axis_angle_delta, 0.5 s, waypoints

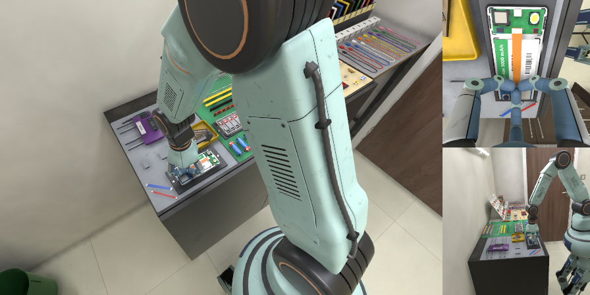R 370 66 27, -1 1 -100, -87 49 1, 5, tips 0 -11 132, 10 7 132, -8 4 132. Camera 29 169 643, 47 -33 -82, -57 -82 0

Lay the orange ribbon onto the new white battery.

position: 0.1 -0.1 -0.2; gripper: 1.8; thumb: 0.0 -0.7 0.0; index: 0.6 0.3 0.0; middle: -0.6 0.4 0.0
